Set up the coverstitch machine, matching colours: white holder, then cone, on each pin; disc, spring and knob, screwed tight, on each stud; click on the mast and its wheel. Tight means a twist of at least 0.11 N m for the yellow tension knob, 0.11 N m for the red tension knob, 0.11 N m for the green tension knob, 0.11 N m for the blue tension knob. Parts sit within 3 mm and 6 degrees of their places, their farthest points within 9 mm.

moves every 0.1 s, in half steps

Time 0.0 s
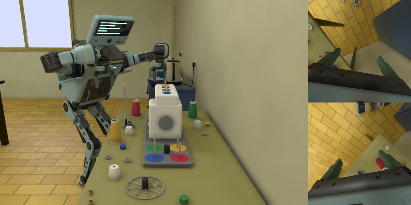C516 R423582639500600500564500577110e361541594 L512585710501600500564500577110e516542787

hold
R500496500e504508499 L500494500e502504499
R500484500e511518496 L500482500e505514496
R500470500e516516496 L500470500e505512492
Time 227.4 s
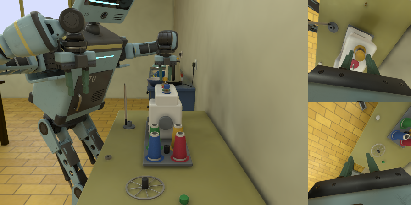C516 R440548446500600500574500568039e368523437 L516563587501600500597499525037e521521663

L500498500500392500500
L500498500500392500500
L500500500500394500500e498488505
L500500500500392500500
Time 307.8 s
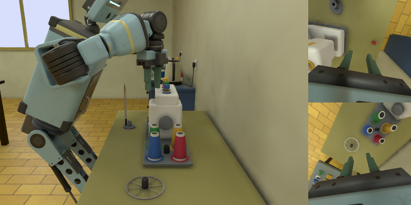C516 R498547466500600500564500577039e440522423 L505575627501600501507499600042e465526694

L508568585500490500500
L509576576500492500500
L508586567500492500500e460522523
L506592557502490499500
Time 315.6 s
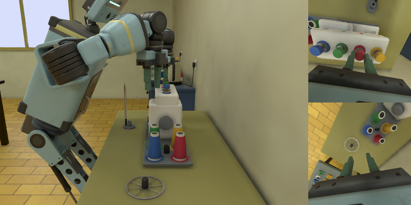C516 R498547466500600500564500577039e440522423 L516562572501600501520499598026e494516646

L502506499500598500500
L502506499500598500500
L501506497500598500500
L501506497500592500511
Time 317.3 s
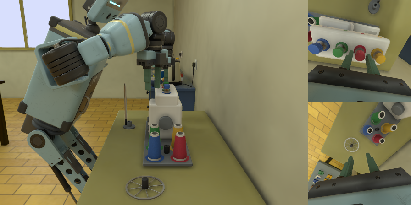C516 R498548466500600500564500577039e440522423 L516563572501600501495499600037e494516646

L501500502500392500500
L500500500500392500500
L500500500500392500500e496482501
L500500500500392500500
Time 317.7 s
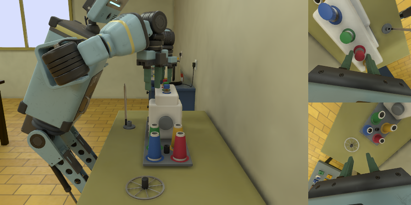C516 R498547466500600500564500577039e440522423 L516563572500600501424500565037e493513646

L500500500499390498500
L500500500500392500500
L500500500500392500500
L499500498500392500500
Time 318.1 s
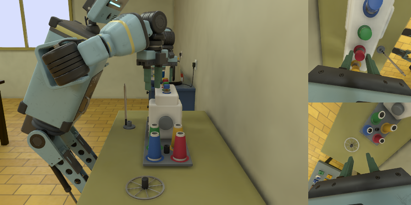C516 R498547466500600500564500577039e440522423 L516562572501600500401501489037e493510646

L499500498500392500500e496480495
L500500500502392499500
L500500500502392499500
L498502501500392500500
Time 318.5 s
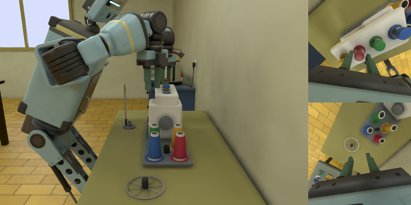C516 R498547466500600500564500577039e440522423 L516563572501600501440501420037e492507646

L501500502500390500500
L500500500500390500500e493478498
L500500500500392500500
L500498500500394500500
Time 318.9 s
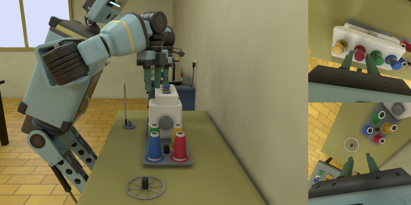C516 R498548466500600500564500577039e440522423 L516563572500600500517500401037e491503645

L500500500502392499500
L500500500502392499500
L500500500500390500500e490472495
L500500500500390500500
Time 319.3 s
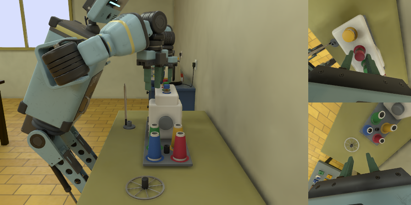C516 R498547466500600500564500577039e440522423 L516562572501600501577500436037e489498644

L497500499502400499500
L498500501500438500500
L500500500500478500500
L500502500500496500500
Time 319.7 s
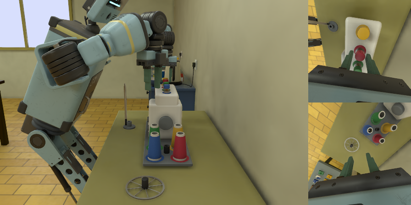C516 R498547466500600500564500577039e440522423 L516562572501600501599499490037e488495643

L500500500500500500462
hold
hold
hold
hold
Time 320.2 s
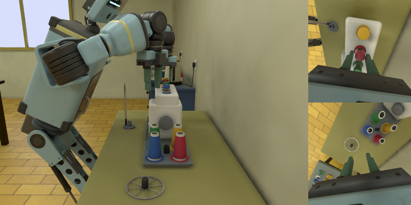C516 R498547466500600500564500577039e440522423 L516562572501600501600499490035e488495643

hold
L498500501500508500500
L498500501500546500500
L498500501500586500500
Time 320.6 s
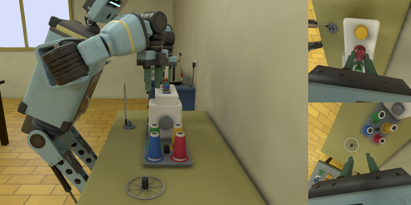C516 R498547465500600500564500577039e440522423 L516562572501600500597499476026e488496644

L498500501500604500500
L500500500500610500500
L500500500500610500500
L500500500500608500500e506518504
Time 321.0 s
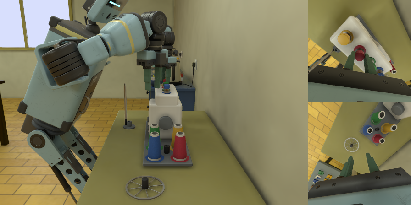C516 R498547466500600500564500577039e440522423 L516562572501600501551500414026e490501645

L500500500501610502500
L500500500501610502500
L500500500500608500500
L500500500500606500500e504514500
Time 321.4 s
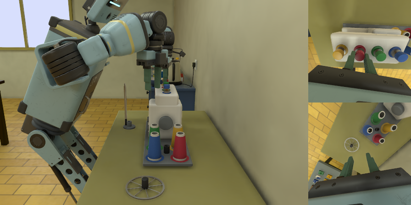C516 R498547466500600500564500577039e440522423 L516563572501600500471501404026e491506646

L500500500501608502500
L500500500501610502500
L500500500500610500500
L499500498500608500500e503512501
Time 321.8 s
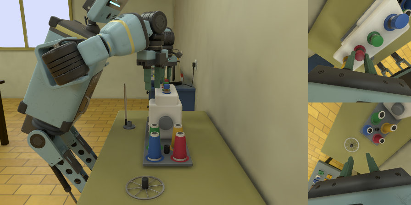C516 R498547466500600500564500577039e440522423 L516563572501600500411501455026e492509646

L499500498501608502500
L499500498501610502500
L499500498500610500500
L499500498500610500500e503510497
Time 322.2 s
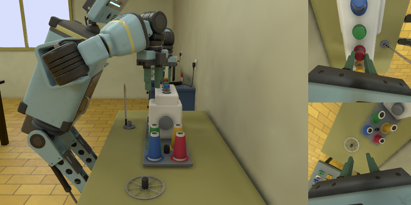C516 R498547466500600500564500577039e440522423 L516563572501600501406501534026e493512646

L499500498501610502500
L499500498501608502500
L500500500501608502500
L500500500501610502500
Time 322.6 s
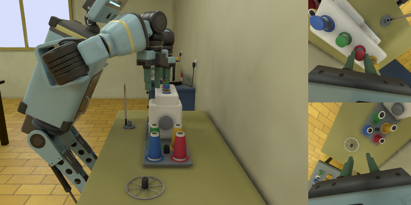C516 R498547466500600500564500577039e440522423 L516563572501600500461500592026e494515646

L500500500501608502500e502506495
L500500500501610502500
L500498500503610501500
L500498500502608499500
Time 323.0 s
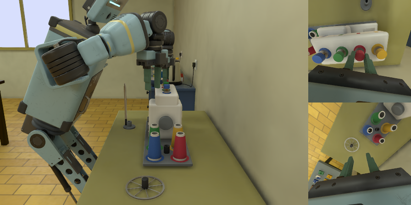C516 R498547466500600500564500577039e440522423 L516563572501600500540500592026e494518646

L500498500500610500500
L500498500500602500511e501502497
L500498500502564499500
hold
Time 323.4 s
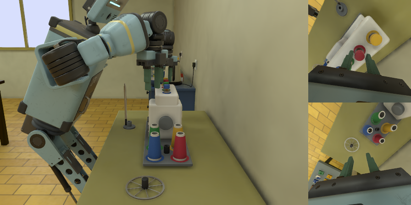C516 R498548466500600500564500577039e440522423 L516563572501600501589499546037e494519646

hold
L500502500500500500500
hold
hold
hold
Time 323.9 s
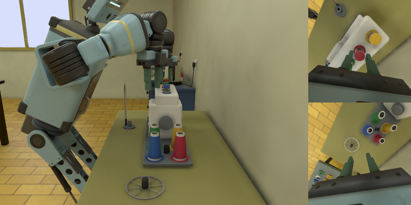C516 R498547466500600500564500577039e440522423 L516563572501600501589499545037e494519646

L500500500500454500500
L500500500500410500500
L500500500500394500500
L500500500500390500500
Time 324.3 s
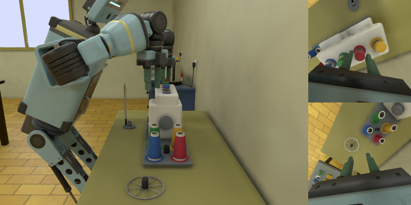C516 R498547466500600500564500577039e440522423 L516563572501600501563499578037e494518646

L501500502500392500500e497486503
L500500500499390498500
L500498500499392498500
L500500500500390500500
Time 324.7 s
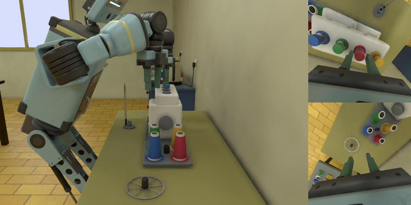C516 R498547466500600500564500577039e440522423 L516563572501600501476499597037e494515646

L500500500500392500500
L500500500500392500500e496482501
L500500500500392500500
L500500500499392498500
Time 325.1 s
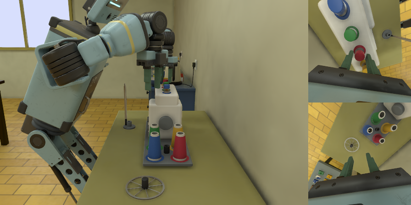C516 R498548466500600500564500577039e440522423 L516563572501600501413500549037e493512646

L499500498499392498500
L500500500500392500500
L500500500500390500500
L500500500500392500500e496482500
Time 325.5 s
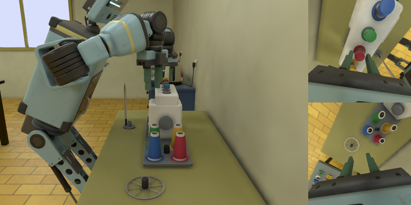C516 R498547466500600500564500577039e440522423 L516563572501600501405501470037e493510646

L498500501500392500500
L500500500500392500500
L500502500500392500500
L500498500500392500500e494480500
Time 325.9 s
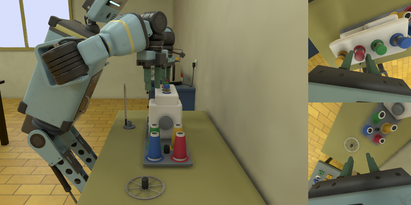C516 R498548466500600500564500577039e440522423 L516563572501600500457501410037e492507646

L498500501500392500500
L500500500502392499500
L500498500502390499500
L500500500500390500500e493478494
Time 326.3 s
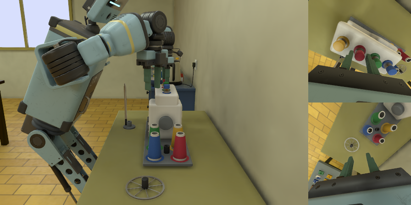C516 R498547466500600500564500577039e440522423 L516563572501600501537500407037e491502645

L500500500500392500500
L499500498500392500500
L500500500502392499500
L500500500500400500500
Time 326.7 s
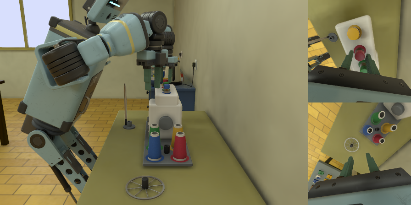C516 R498547466500600500564500577039e440522423 L516563572501600501593500462037e489498644

L500500500500436500500
hold
L500500500500496500500
L500500500500500500462
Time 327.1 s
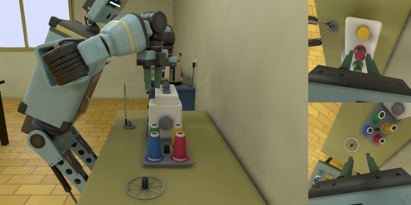C516 R498547466500600500564500577039e440522423 L516563572501600500600499490037e488496644

hold
hold
hold
L498500501500508500500e497494499
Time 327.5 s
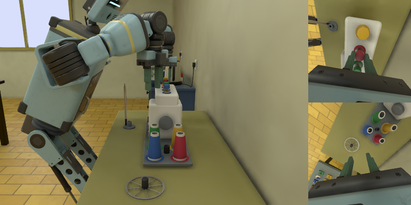C516 R498547466500600500564500577039e440522423 L516563572501600500600499490026e488496644

L498500501500546500500
L498500501500586500500
L498500501500606500500
L500500500500610500500
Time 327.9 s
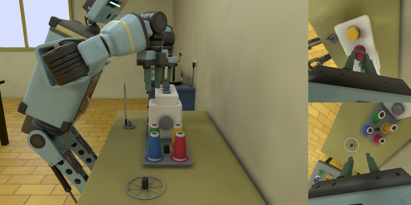C516 R498547466500600500564500577039e440522423 L516563572501600501581500441026e489499644

L500500500500610500500
L500500500500608500500e506518504
L500500500500608500500
L500500500500610500500
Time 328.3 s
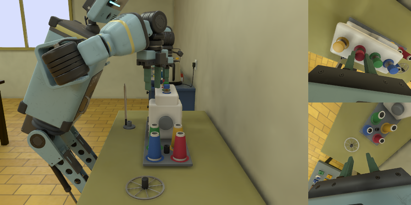C516 R498547466500600500564500577039e440522423 L516563572501600501512501401026e491504645

L500500500500608500500
L500500500501608502500e503514503
L500500500501608502500
L502500499500608500500
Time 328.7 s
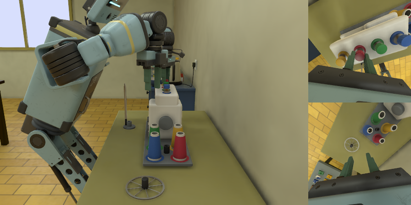C516 R498548466500600500564500577039e440522423 L516563572501600501436501423026e492507646

L501500497500610500500
L499500498501610502500
L499498498501608502500e503510497
L499498498501608502500
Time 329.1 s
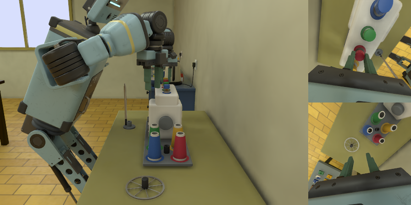C516 R498547466500600500564500577039e440522423 L516563572501600501400501494026e493511646

L499498498499610503500
L499498498499610503500
L499498498501608502500e502508499
L499498498501608502500
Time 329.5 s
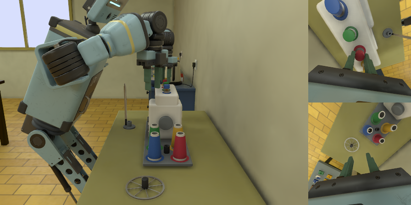C516 R498547466500600500564500577039e440522423 L516563572501600500427501569026e494514646

L499498498501610502500
L499498498501608502500
L499498498501608502500e501506497
L500498500501610502500
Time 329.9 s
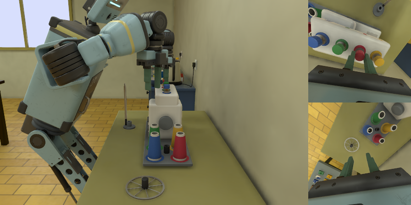C516 R498547466500600500564500577039e440522423 L516563572501600500500500600026e494517646

L500498500501610502500
L500498500503608501500
L500498500502610499500
L500498500500600500512
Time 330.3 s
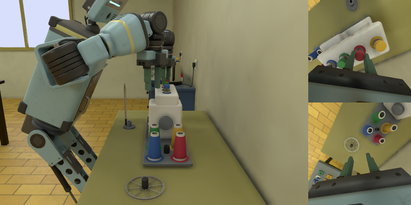C516 R498547466500600500564500577039e440522423 L516563572501600500574499568026e494519646

L500498500500562500500e500498500
L500500500502524499500
hold
L500500500
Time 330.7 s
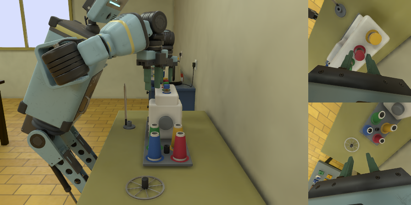C516 R498547466500600500564500577039e440522423 L516563572501600501590499544038e495519646

hold
hold
L498500501500454500500
L500500500500408500500
L500500500500394500500
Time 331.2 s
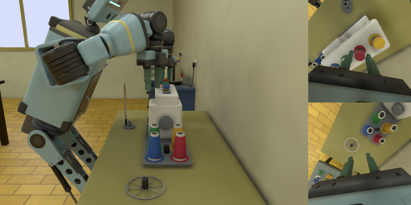C516 R498547466500600500564500577039e440522423 L516563572501600501570499571038e494518646

L500500500500392500500
L500500500499392498500e497484503
L501500502499390498500
L500500500500392500500
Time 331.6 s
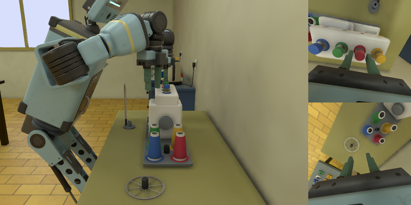C516 R498547466500600500564500577039e440522423 L516563572501600501506499600038e494516646

L500500500500392500500
L500500500500392500500
L500500500500392500500
L500500500500392500500e496482501
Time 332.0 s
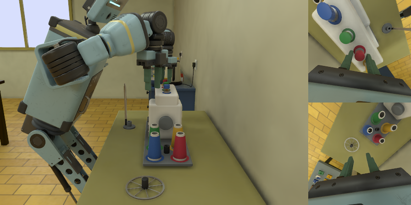C516 R498547466500600500564500577039e440522423 L516563572501600501425500566038e494514646

L499500498500390500500
L500500500499390498500
L500500500499392498500
L498500501500392500500
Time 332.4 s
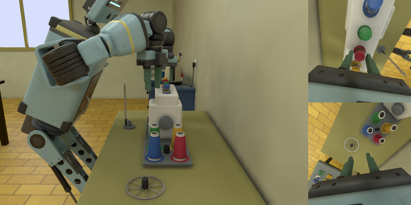C516 R498547466500600500564500577039e440522423 L516563572501600500401501490038e493511646

L500500500500390500500
L500500500500392500500e496480495
L500500500500392500500
L500500500500390500500
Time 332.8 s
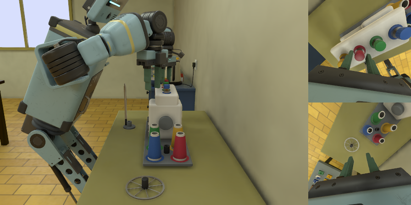C516 R498547466500600500564500577039e440522423 L516563572501600500439501421038e492507646

L500502500500390500500
L500498500500392500500
L500498500500394500500e492474496
L500500500502392499500
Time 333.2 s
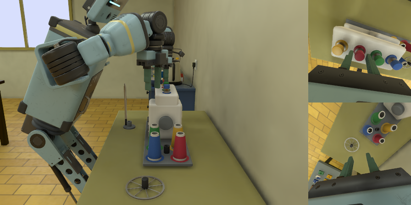C516 R498548466500600500564500577039e440522423 L516563572501600500516500401038e491504646

L499500498502390499500
L500500500500392500500
L498500501500390500500
L498500501500390500500
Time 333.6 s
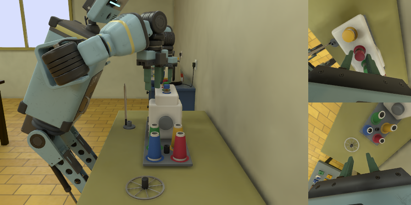C516 R498547466500600500564500577039e440522423 L516563572501600501583500445038e490499645

L499500498500400500500
L500500500500438500500
L500500500500476500500
hold
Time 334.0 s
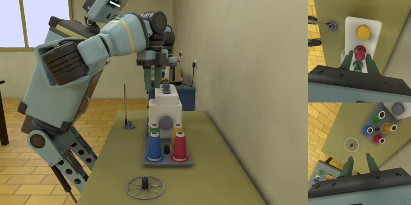C516 R498547466500600500564500577039e440522423 L516563572501600500600499490038e489497644

L500500500500500500462
hold
hold
L498500501
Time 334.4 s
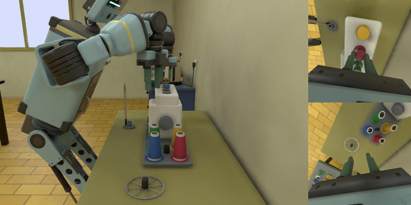C516 R498547466500600500564500577039e440522423 L516563572501600500600499491026e489497644

L498500501500508500500
L498500501500546500500
L498500501501586502500e505514502
L498500501500606500500
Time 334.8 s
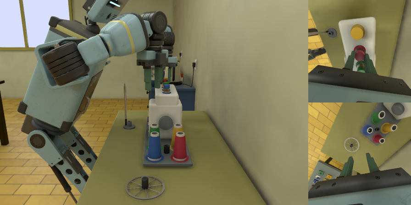C516 R498548465500600500564500577039e440522423 L516563572501600500595499468026e489498644

L500500500500610500500
L500500500500608500500
L500500500500608500500
L500500500500608500500e505516502
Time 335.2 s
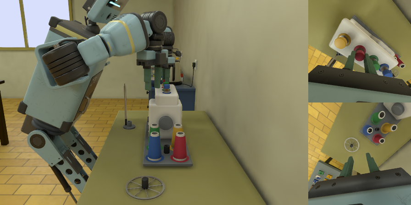C516 R498547466500600500564500577039e440522423 L516563572501600500532500405026e491504646

L500500500500608500500
L500500500500608500500
L500500500500610500500
L502500499500610500500
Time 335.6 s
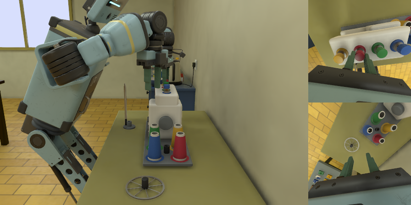C516 R498547466500600500564500577039e440522423 L516563572501600500453501412026e492508646

L502500499500608500500e504512499
L502500499500608500500
L501498497500608500500
L499498498500608500500
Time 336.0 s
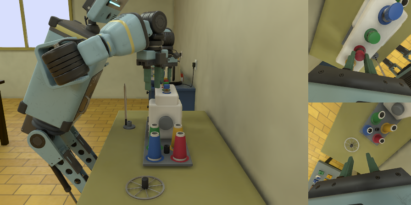C516 R498547466500600500564500577039e440522423 L516563572501600500404501474026e493511647

L499498498500610500500
L499498498500610500500e503510497
L499498498500608500500
L499498498500608500500
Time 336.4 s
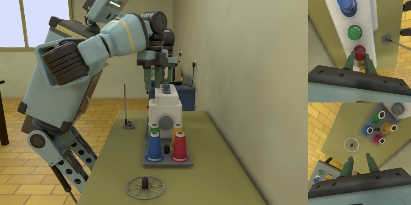C516 R498547466500600500564500577039e440522423 L516563572501600500415501553026e494514646

L499498498500610500500e502506495
L499498498500608500500
L499498498500608500500
L499498498500610500500
